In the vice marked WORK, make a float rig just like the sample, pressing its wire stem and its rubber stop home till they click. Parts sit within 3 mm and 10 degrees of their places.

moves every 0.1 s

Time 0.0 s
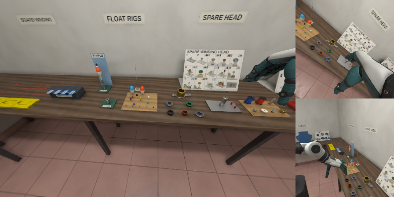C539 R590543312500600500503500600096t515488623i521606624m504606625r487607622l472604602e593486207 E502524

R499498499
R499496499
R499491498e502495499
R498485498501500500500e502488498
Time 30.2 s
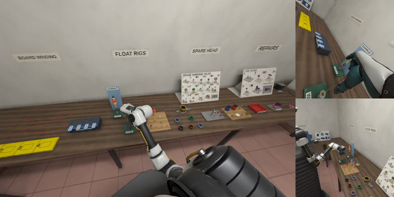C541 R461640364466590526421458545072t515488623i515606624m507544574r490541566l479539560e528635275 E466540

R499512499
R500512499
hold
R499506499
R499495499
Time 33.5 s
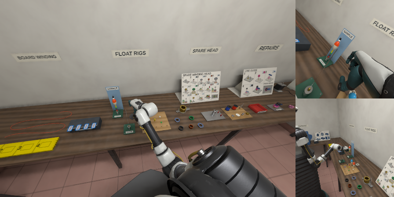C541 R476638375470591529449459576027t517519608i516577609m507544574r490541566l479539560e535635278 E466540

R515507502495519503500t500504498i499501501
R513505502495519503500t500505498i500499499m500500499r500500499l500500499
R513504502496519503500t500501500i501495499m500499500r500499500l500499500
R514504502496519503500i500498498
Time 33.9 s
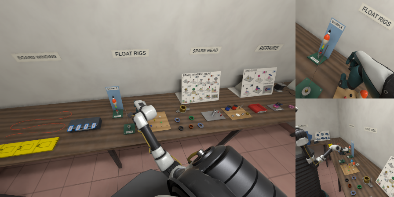C541 R483641377474592530473463589019t517524606i517573608m507544574r490540566l479539559e533636274 E466540

R515504502495519502500t500500501i500496500
R515503503495519502500i500498500
R516503503495518503500t500503499i501495499m500500498r500501498l500501498
R516504503496518503500t500500499i500499500m500501500r500501500l500501500
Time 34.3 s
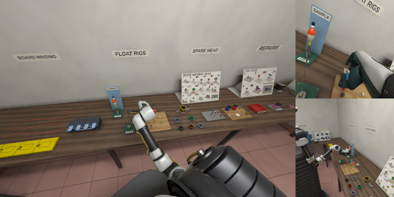C541 R489643378477593530498469595016t517525606i517569607m507543573r490540565l479539559e532636273 E466540

R515505503496519503500t500502499i500497499m500500499r500501499l500501499
R513507502495519503500t500499501i500501501m500500501r500500501l500500501
R512508502495519503500t500499501
R511508502495519503500
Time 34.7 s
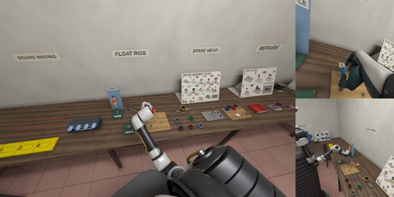C541 R495647379481594529524476594017t517525606i517570608m507543574r490540566l479539559e530636273 E466540

R510510502495519503500
R509511501495518503500
R508512501495518502500
R507513501496519502500
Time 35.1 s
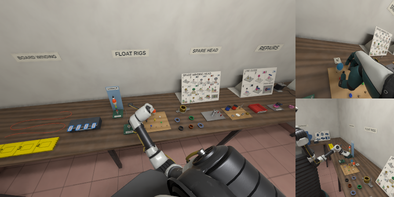C541 R499652380484595527549484586017t517524607i517570608m507543574r490540566l479539559e527635275 E466540

R506515501496519503500
R505516501495519503500
R505516500495519503500
R504516500495518503500
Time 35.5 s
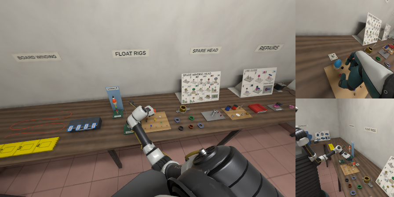C541 R501659380486596525570491571017t517524607i517570608m507543574r490540566l479539559e523634279 E466540

R504516500495518503500
R503515500495518503500
R503516500496516503500
R502518500497513502500
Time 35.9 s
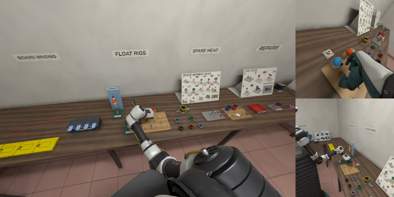C541 R503666381488597522585499553017t517524607i517570608m507543574r490540566l479539559e520632283 E466540

R502520500498508501500
R501518499
R501511499
R501504498500500500500
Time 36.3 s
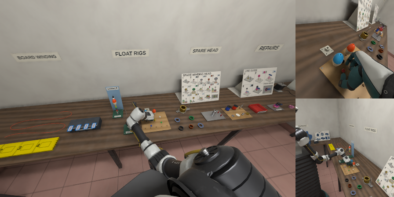C541 R503673381488597521587500549017t517524607i517570608m507543574r490540566l479539559e520631285 E466540

hold
hold
R499503499t501511500i501489500
R499507499t500503499i500497499m500500499r500500499
R499509499t500503500i500496500m499500500r499500500
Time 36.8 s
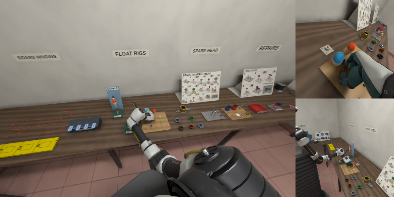C541 R503675381488597521587500549008t517530607i518564608m507543574r490540566l479539559e520631285 E466540

R499507499t500499500i500499499
Rt501499499i501495499m500500499r500500499l500500499
Rt501502500i501495500m500500501r500500501l501500500
Rt500504500
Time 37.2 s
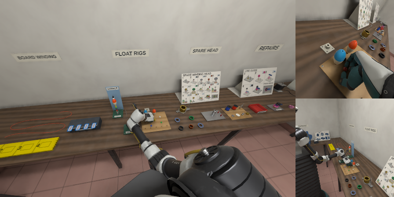C541 R503677381488597521587500549008t518529606i518561607m506543573r490540565l479539559e520631285 E466540

Rr500500501l500500501
Rt500504500
Rt500499499i500499499
Rt500501499i500496499m500500498r500500498l500500498
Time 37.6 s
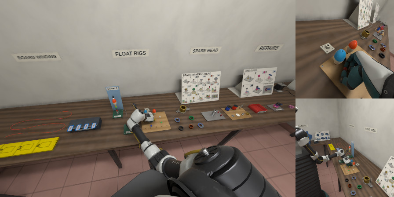C541 R503677381488597521587500549003t517533606i519560608m506543574r490540566l478539560e520631285 E466540

R499493498m500500497r500500497
R496484496i500497499m500500497r500500497l501500497
R489472493t501503499i501497499m500500497r500500497
R482461489i501496499m500500497r500500497l501501498
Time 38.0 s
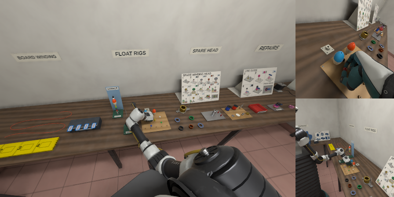C541 R501672380488597521587500549002t517533606i518558608m506543571r490540563l479539557e518631284 E466540

R481461488500497500500m500500497r500500497l500500498
R487471491500490500500t500502499m500500497r500501498l500500498
R493482495500484500500
R495485496500481500500
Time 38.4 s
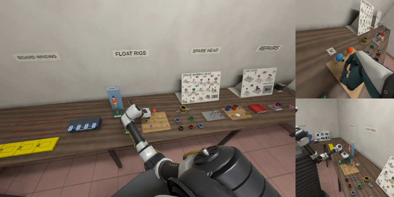C541 R496660377485597520581500559002t518534606i519558608m506543567r490541560l479540555e515631281 E466540

R495485496500481500500i500496498m500501499r500501499l500501499
R494483496500480500500
R494482495500480500500
R494482495500480500500
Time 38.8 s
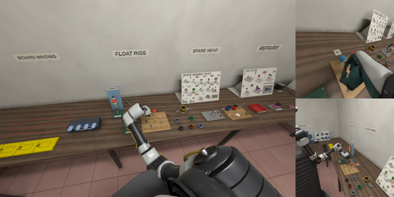C541 R493654375481597515562500578002t518534606i518558608m506544566r490542559l478541554e518633278 E466540

R494482495500481500500
R494482496500481500500
R494482496500480500500
R494482496500480500500
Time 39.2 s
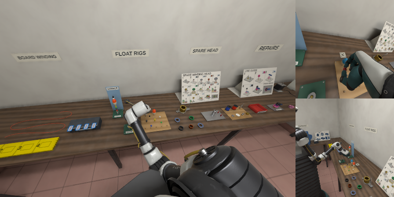C541 R491647374478597509539500592002t518534606i518558608m506544566r490542559l478541554e521633279 E466540

R493481495500480500500
R493482495500481500500
R493482495500481500500
R493482496500480501500
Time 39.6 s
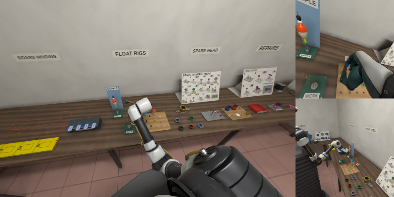C541 R488641372477597503513500599002t518534606i518558608m506544566r490542559l478541554e524633281 E466540

R493481496500480501500
R494482496500480500500
R494482495500481500500
R493482495500481500500
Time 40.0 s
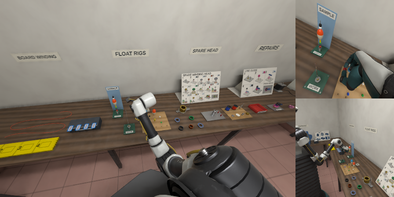C541 R486634370476597496485500599002t518534606i518558608m506544566r490542559l478541554e529632287 E466540

R493482496500481500500
R493482496500480500500
R493481496500480501500
R493481495500480501500
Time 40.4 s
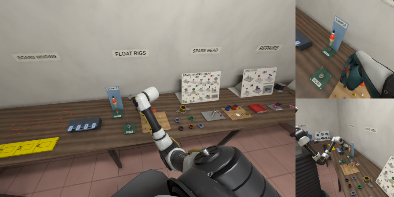C541 R483628369478597490459500591002t518534606i518558608m506544566r490542559l478541554e533629295 E466540

R493483495500481500500
R493484495500481500500
R493487496499480500500
R495489497499480500500
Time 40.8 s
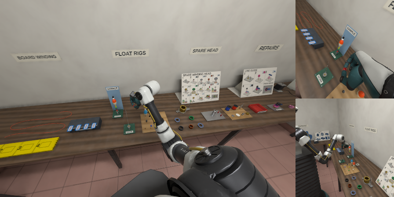C541 R481622367482597484436500577002t518534606i518558608m506544566r490542559l478541554e536625302 E466540

R491490494500484501500
R484489489500489501500
R478490485500494500500
R478495485
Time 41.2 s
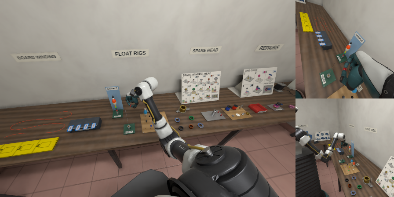C541 R475619363484597481423500564002t518534606i518558608m506544566r490542559l478541554e530623304 E466540

R484500489t499502499i501496497
hold
R499499498
hold
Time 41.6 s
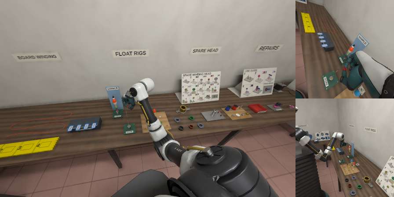C541 R472619361485597481423501564002t517534606i519557608m506544566r490542559l478541554e525623302 E466540

hold
R495499496
R491500493
R490500491
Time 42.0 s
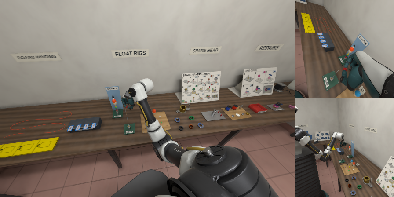C541 R470619360485597481423500564002t517534606i519557607m506544566r490542559l478541554e523624300 E466540

R492499492
R495499494
R497500497
R498501498
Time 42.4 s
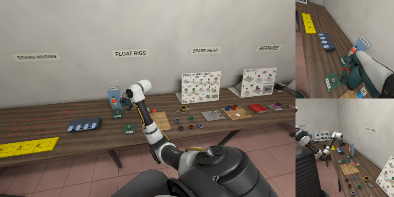C541 R468619358485597481423500564002t517534606i519557607m506544566r490542559l478541554e519624299 E466540

R499503498
R499504498
R500505498
R499507498
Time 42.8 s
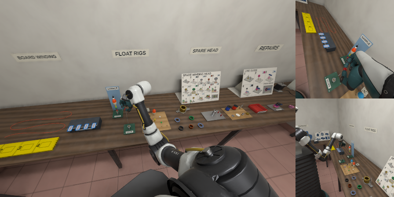C541 R468622358485597481423501564002t517534606i519557607m506544566r490542559l478541554e520625297 E466540

R500510499
R500513499498500502500
R500516499495500504500
R500518499494500506500
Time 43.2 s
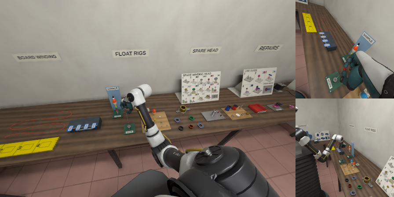C541 R468627358482596478423501564002t517534606i519557607m506544566r490542559l478541554e523627296 E466540

R500519499494500506500
R500523499495500505500
R499529499
R499535499499500501500
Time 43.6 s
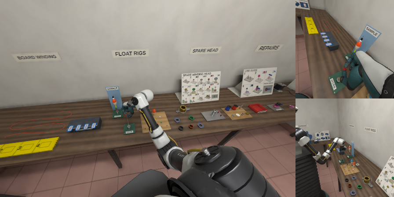C541 R467637358476593471423500564002t517534606i519557607m506544566r490542559l478541554e530629294 E466540

R500540499
R500542499
R500542499
R499539499
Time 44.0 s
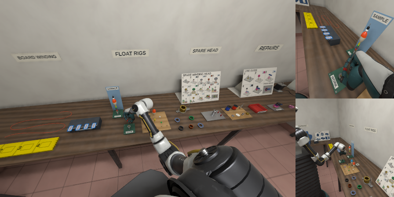C541 R467654358476593471423500564002t517534606i519557607m506544566r490542559l478541554e532631289 E466540

R499536499
R500526499
R500517499
R500507499
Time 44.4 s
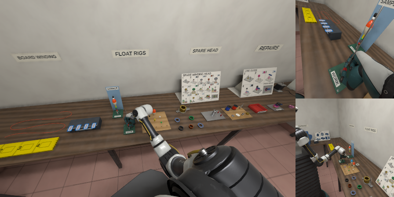C541 R467666358476593471423500564002t517534606i519557607m506544566r490542559l478541554e532632286 E466540

hold
hold
R499498499i500498499
Rt500501500i500499500
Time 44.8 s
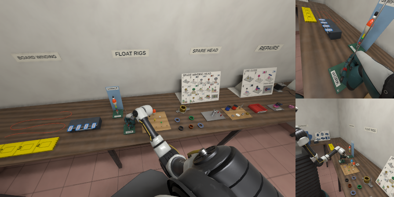C541 R467666358476593471423500564002t517534606i519557607m506544566r490542559l478541554e532632286 E466540

R499497499t500499500i500501500
R501496501t500496501i500503500
R508493509t500495500i500505499
R516490517500501500500t499490499i498512500m500500504r500500502l500499502
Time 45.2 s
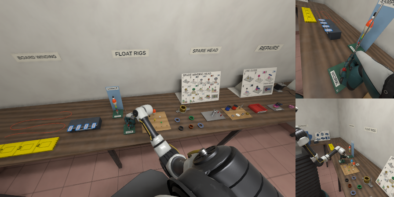C541 R468665359476593471423500564007t517530607i518561607m506544566r490542559l478541554e533632287 E466540

R519489516500507501500t500493499m500500506r500500503l500499504
R517489510500514501500m500500506r500500504
R515489505500518501500i500502500m500500504l501499503
R514488503500519500500r500500502l501500502
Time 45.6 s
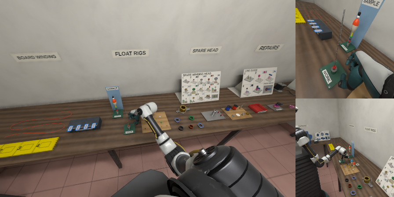C541 R475661365471592475434500575019t517523606i517571608m506544573r490541563l478539558e540632288 E466540

R516490503500520500500r500500502
R516492504500520500500m500500501l500500501
R516494504500520501500r500499501
R515496503500519501500
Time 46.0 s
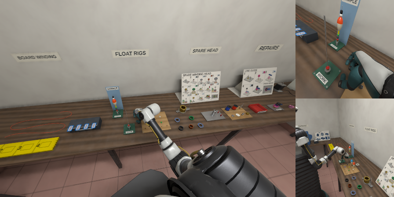C541 R481658367465592484457500590019t517523606i517571608m506544574r490541565l479539559e544633283 E466540

R515498503500519500500r500499501
R515499504500519500500
R516499504500520500500
R516498504501520500500
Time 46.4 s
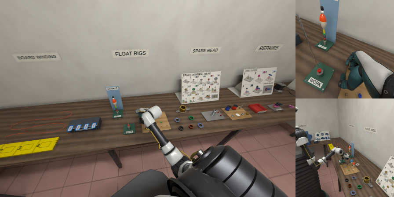C541 R488658369461592494483500599019t517523606i517571608m506544574r490540566l479539559e546635278 E466540

R516499504501519500500
R516499504500519500500
R514500503500519500500
R513501503500520500500
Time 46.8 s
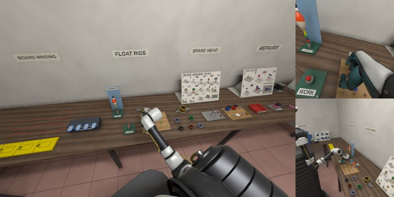C541 R494658372460592505510499600019t517523606i517571608m506544574r490540566l479539559e545636275 E466540

R513505503500520500500
R514508504500519500500
R512511503500518500500
R509513502500516500500
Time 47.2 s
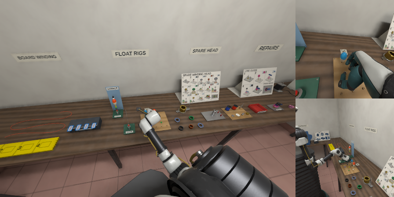C541 R500662374462591515536500593019t517523606i517571608m506544574r490540566l479539559e542636272 E466540

R504516501500510500500
R502517500
R500512499
hold
